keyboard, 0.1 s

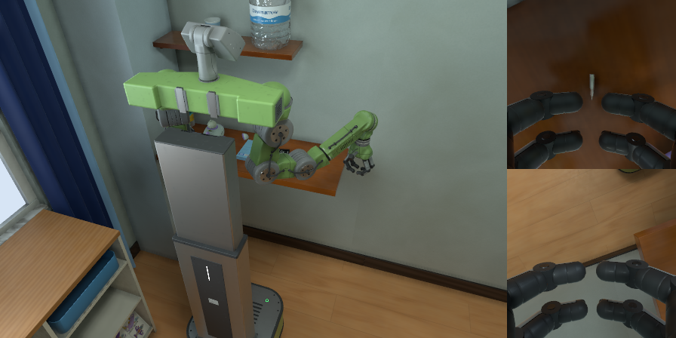R 407 1013 1270, 0 100 0, -76 0 65, 8, tips 18 -12 130, 18 12 130, -18 12 131, -18 -11 131. L -444 1146 1776, 0 100 1, 70 -1 72, 14, tips 18 15 130, 18 -15 130, -18 -15 130, -18 15 130. Base. Camera 2093, -3 61 79, 100 4 0

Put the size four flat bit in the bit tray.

R> x1 L> f2 x1
